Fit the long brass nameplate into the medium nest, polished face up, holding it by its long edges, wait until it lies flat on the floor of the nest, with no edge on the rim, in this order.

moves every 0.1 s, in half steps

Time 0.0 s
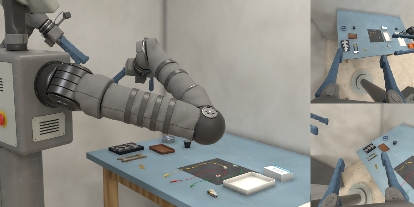C511 R480555638475551582597512522124e533564522 L431537674569571515533488406124e337542710

R500500500500500500460
R502524512496500499460
R505562533492500497460
R506598552489498494500
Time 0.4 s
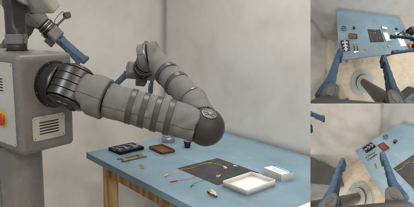C511 R480561641475553581597512522103e533565524 L431537674569571515533488406124e337542710

R508616560485498491460
R508624562483498491460
R508626562481498491460
R508626562481498491475
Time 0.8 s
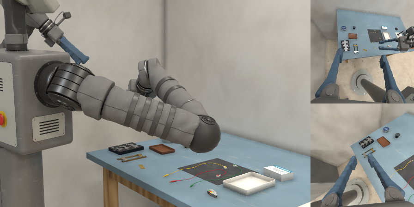C511 R482580651476561575597510523034e532573532 L431537674569571515533488406124e337542710

R508626560481500491500
R509628558480500489500
R509628558478498488500
R509628558476498488500
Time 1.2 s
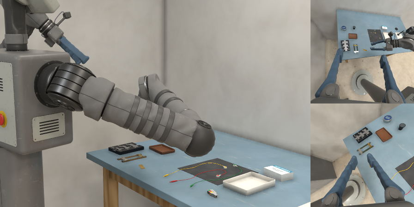C511 R483601661479571567597507523034e530578542 L431537674569571515533488406124e337542710

R509628556474498486500
R508626550470498485500
R507622544466498482500
R507608534466496482500
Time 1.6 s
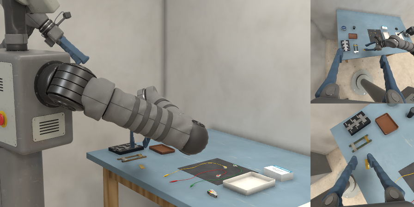C511 R484622669484583554597503523034e527581556 L431537674569571515533488406124e337542710

R506588523466496482500
R504560511474498486500
R503532505483500491500
hold
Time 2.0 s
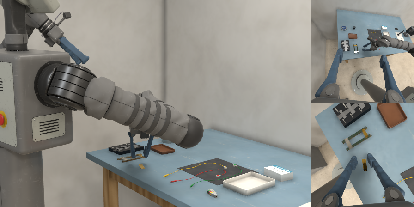C511 R485631671489590542597500525034e525579567 L431537674569571515533488406124e337542709

hold
hold
hold
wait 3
R500522502500498500487
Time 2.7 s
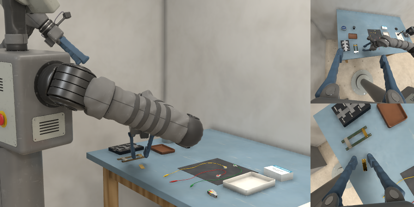C511 R485631671490591541597500524034e525579568 L431537674569571515533488406124e337542709

R501540504
R502550502
R502542502
R500526500
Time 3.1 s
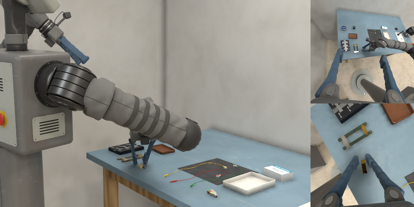C511 R485638671489591541597500525021e523582567 L431537674569571515533488406124e337542709

hold
R500506500
R500504500500500500490
R500504500500500500490
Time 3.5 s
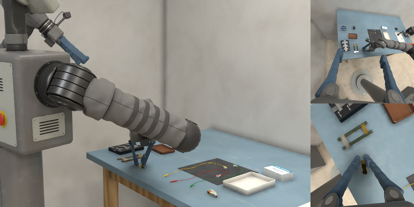C511 R485639671489591541597500525011e523583567 L431537674569571515533488406124e337542709

R502502500500500500497
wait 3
R500504500
R500508498500502500500
R503508492500516500500
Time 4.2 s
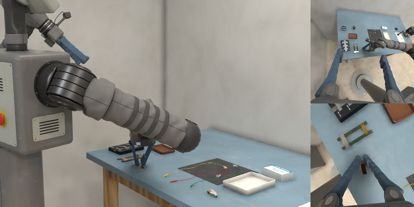C511 R485639671489591541597500525008e523583567 L431537674569571515533488406124e337542710

R507508485500530500500
R508508477498542500500
R507508473498546500500e502504490
R505508472498548500500e505494497
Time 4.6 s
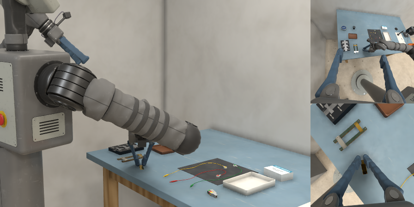C511 R486639669498590543600500506007e523584565 L431537674569571515532488406124e337542709

R505508472500550500500e508484501
R503508472500550502500e509478508
R501508472498550502500e510472514
R498508473498548502500e508462524
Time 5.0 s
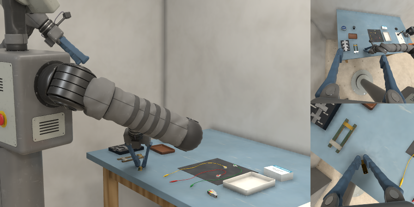C511 R487639665509590542598500479007e524581566 L431537674569571515533488406124e337542710

R496508473498548500500e511448534
R496508473498548500500e510436540
R497508471498550500500e507432546
R497508471498550502500e502436549
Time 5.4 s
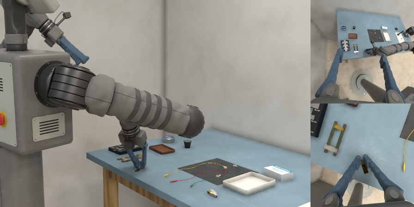C511 R487639662520590538589500454007e526572572 L431537674569571515533488406124e337542710

R495508471498550502500e496444550
R493508470498550502500e490452549
R493508470498550500500e486462548
R491508470498550500500e482468548
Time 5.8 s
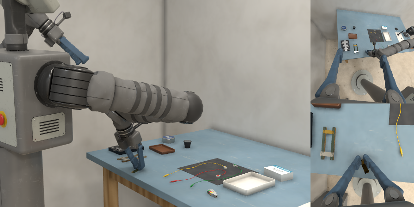C511 R486639658529590532573501432007e525563580 L431537674569571515533488406124e337542710

R489508470498548500500e480470547
R488508472498548502500e478470547
R488508472498550502500e476470547
R486508471498550500500e474472546
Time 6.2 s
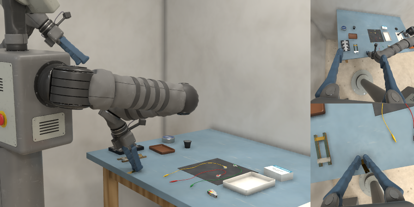C511 R484639654536590523552501415007e522558587 L431537674569571515533488406124e337542710

R486508471498548500500e474474544
R489508478498534500500e481484531
hold
hold
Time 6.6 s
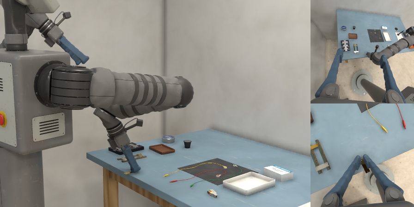C511 R483639651540590515533501406007e519554593 L431537674569571515533488406124e337542710

hold
hold
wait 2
R491508492
R487508492e494494509
